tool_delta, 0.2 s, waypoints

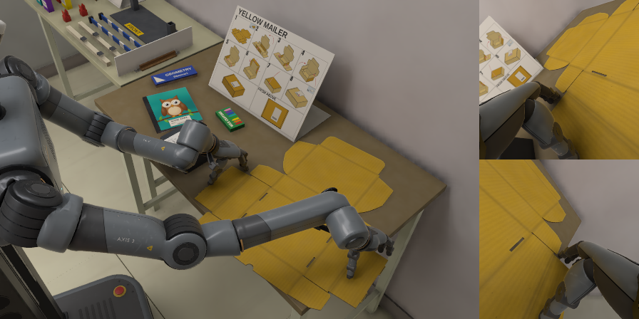R 313 995 610, 11 98 -19, 71 6 71, 96, tips 17 -13 122, 29 107 123, 6 107 125, -18 107 121. L -35 995 905, -6 100 1, -81 -5 -59, 96, tips 17 13 122, 29 -106 123, 6 -108 124, -13 -40 67. Base. Camera 1833, 0 72 69, 100 0 0

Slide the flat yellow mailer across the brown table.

R501501504501500500500t500500500i500499500m500500500r500500500 L500499506498500500500t500500500m500501501r500500500 B500500500
